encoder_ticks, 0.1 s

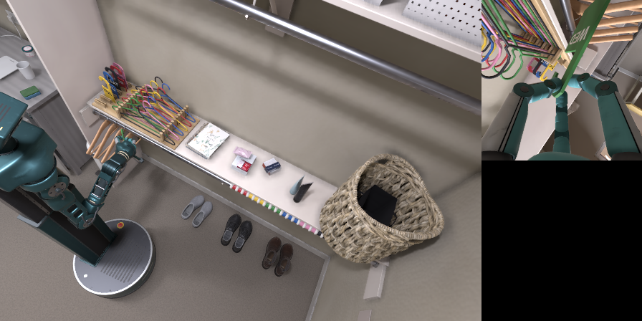R joints -77 -6 139 18 -59 -127, 31 409 1130, -62 65 -43, -67 -73 -13, 12, tips 0 -8 152, 15 9 153, -15 9 154. Torso joints 777. Base. Camera 760 -208 2320, -10 54 -83, 92 37 14
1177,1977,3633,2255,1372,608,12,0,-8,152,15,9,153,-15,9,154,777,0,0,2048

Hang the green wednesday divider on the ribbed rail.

1191,1979,3629,2272,1371,599,0,0,2,147,11,6,152,-13,7,151,777,20,0,2044
